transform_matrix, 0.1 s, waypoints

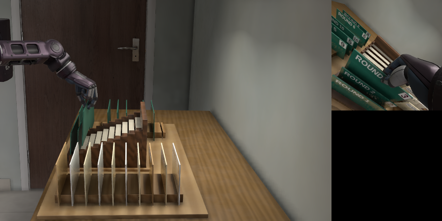R 442 -293 189, 7 2 -100, 100 0 7, 0, tips 12 33 104, 20 44 106, 5 43 106, -8 36 47, -18 35 43. Base. Camera 567 -1555 521, 10 96 -26, 100 -9 4
matrix: 0.003 0.998 0.066 0.442 1.000 -0.004 0.019 -0.293 0.019 0.066 -0.998 0.189; gripper: 0.000; thumb: 0.012 0.033 0.104; index: 0.020 0.044 0.106; middle: 0.005 0.043 0.106; ring: -0.008 0.036 0.047; little: -0.018 0.035 0.043
base: 0.000 0.000 0.000

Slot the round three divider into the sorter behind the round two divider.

matrix: 0.000 0.994 0.111 0.438 0.996 -0.010 0.093 -0.298 0.093 0.111 -0.989 0.190; thumb: 0.014 0.047 0.099; index: 0.018 0.037 0.104; middle: 0.004 0.036 0.102; little: -0.018 0.034 0.043
